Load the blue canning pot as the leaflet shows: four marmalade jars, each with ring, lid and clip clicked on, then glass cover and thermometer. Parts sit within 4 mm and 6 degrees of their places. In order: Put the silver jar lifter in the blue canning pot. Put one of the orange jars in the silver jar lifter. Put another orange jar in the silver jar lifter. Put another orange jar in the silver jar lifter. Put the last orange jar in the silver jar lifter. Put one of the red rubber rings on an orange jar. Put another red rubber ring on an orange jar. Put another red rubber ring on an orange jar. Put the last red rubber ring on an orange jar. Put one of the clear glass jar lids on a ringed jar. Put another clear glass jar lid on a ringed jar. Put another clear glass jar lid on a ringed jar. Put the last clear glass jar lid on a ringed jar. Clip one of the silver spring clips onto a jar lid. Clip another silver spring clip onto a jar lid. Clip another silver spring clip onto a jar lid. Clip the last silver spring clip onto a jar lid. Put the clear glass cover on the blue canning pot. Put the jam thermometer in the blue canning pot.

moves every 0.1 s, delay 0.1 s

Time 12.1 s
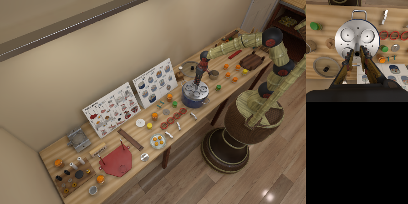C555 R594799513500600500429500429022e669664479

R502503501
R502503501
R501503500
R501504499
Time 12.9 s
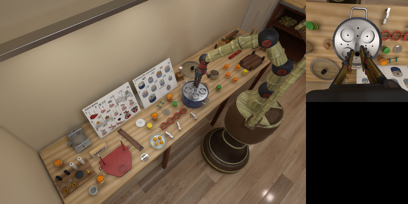C555 R594808513500600500429500429022e664667481

R501532500
R501532500
R502528500
R502522500
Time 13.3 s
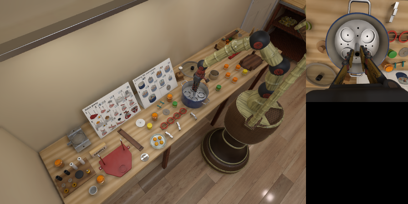C555 R594825513500600500429500429022e656673485

R502515500
R501508500
R502503500
hold
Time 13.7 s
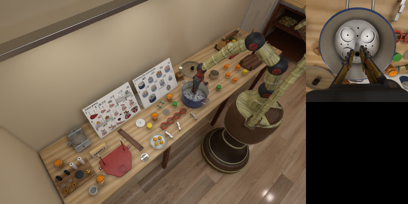C555 R594829513500600500429500429022e653676486

hold
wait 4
R501499499500499500500
R501500498500498500500
R501501499
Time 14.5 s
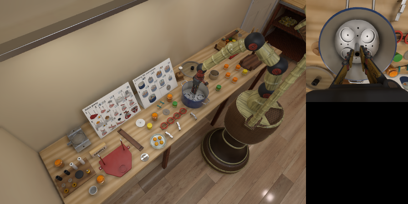C555 R594829513500600500430500429022e653677486

R501502500500500500514
R502501500500500500500
hold
hold
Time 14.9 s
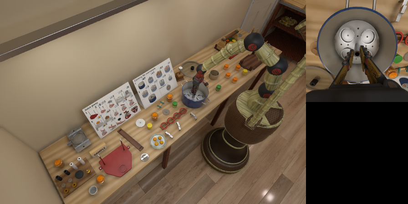C555 R594830513500600500431500428025e652677487

R501499500
hold
hold
hold
R501491500
